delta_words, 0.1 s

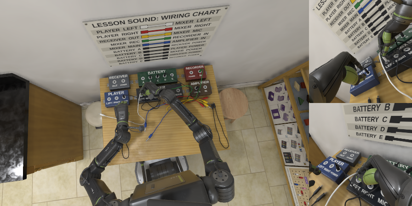R -85 1050 295, -61 77 -17, -29 -1 96, 0, tips 17 41 124, 19 53 126, 7 45 63, -10 43 56, -22 42 51. L -175 1011 203, -7 88 48, 11 48 -87, 6, tips 15 -32 124, 16 -61 125, 6 -44 74, -10 -40 66, -22 -39 59. Base. Camera 1965, 0 98 21, 100 0 0

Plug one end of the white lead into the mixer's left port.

R right 1 down 17 near 1 tipnear 1 tipright 1t499508498i500490497m500499503r500499503l501499502 L away 1 tipaway 0 open 1t500500500i499500500m500500500r500500500l500500500 B500500500
